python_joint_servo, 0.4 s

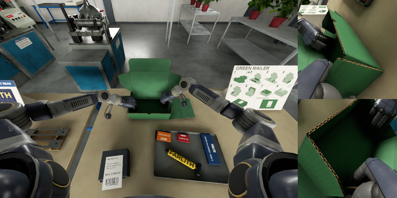R joints 39 67 -86 74 86 -63 -64, 545 -125 798, 21 -14 -97, 0 99 -14, 0, tips 15 36 125, 20 48 125, 4 48 123, -12 50 120, -27 48 108. L joints 50 80 -111 89 111 -31 -75, 513 124 799, 37 -4 -93, -1 100 -4, 4, tips 16 -34 123, 23 -51 124, 4 -53 125, -12 -54 121, -28 -54 110. Torso joints 520. Base. Head 0 50. Camera 107 1 1377, 64 0 -77, 0 -100 0
right.servo_j([0.674, 1.174, -1.504, 1.300, 1.507, -1.097, -1.121])
right.gripper.move(0.000)
right.move_thumb(0.015, 0.036, 0.125)
right.move_index(0.020, 0.048, 0.125)
right.move_middle(0.004, 0.048, 0.123)
right.move_ring(-0.012, 0.050, 0.120)
right.move_little(-0.027, 0.048, 0.108)
left.servo_j([0.872, 1.400, -1.938, 1.548, 1.941, -0.539, -1.317])
left.gripper.move(0.004)
left.move_thumb(0.016, -0.034, 0.123)
left.move_index(0.023, -0.051, 0.124)
left.move_middle(0.004, -0.053, 0.125)
left.move_ring(-0.012, -0.054, 0.121)
left.move_little(-0.028, -0.054, 0.110)
torso.move(0.520)
base.move(0.000, 0.000, 0.000)
head.move(0.001, 0.872)

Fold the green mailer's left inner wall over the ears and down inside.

right.servo_j([0.669, 1.165, -1.514, 1.282, 1.501, -1.101, -1.134])
right.gripper.move(0.004)
right.move_thumb(0.016, 0.032, 0.125)
right.move_index(0.020, 0.052, 0.126)
right.move_middle(0.004, 0.052, 0.123)
right.move_ring(-0.012, 0.054, 0.120)
right.move_little(-0.027, 0.051, 0.108)
left.servo_j([0.888, 1.390, -1.939, 1.548, 1.938, -0.537, -1.333])
left.gripper.move(0.000)
left.move_thumb(0.019, -0.061, 0.111)
left.move_index(0.020, -0.039, 0.118)
left.move_middle(0.004, -0.046, 0.121)
left.move_ring(-0.012, -0.052, 0.120)
left.move_little(-0.027, -0.051, 0.109)
torso.move(0.519)
head.move(0.002, 0.871)
